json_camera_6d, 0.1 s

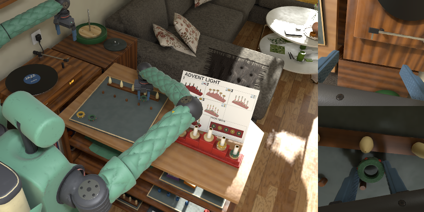R -92 -50 1981, -6 73 69, 100 8 0, 43. L -546 -417 1957, -6 73 68, -87 -37 32, 110. Camera 1361, 6 -73 -69
{"right": {"position": [-0.092, -0.050, 1.981], "rotation": [0.052, -0.684, 0.728, 0.997, 0.077, 0.001], "gripper": 0.043}, "left": {"position": [-0.546, -0.417, 1.957], "rotation": [-0.486, 0.576, -0.658, -0.872, -0.372, 0.318], "gripper": 0.110}}

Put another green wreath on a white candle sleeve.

{"right": {"position": [-0.067, -0.053, 1.948], "rotation": [-0.037, -0.687, 0.726, 0.998, 0.015, 0.065], "gripper": 0.034}, "left": {"position": [-0.546, -0.417, 1.957], "rotation": [-0.485, 0.576, -0.657, -0.872, -0.373, 0.317], "gripper": 0.110}}
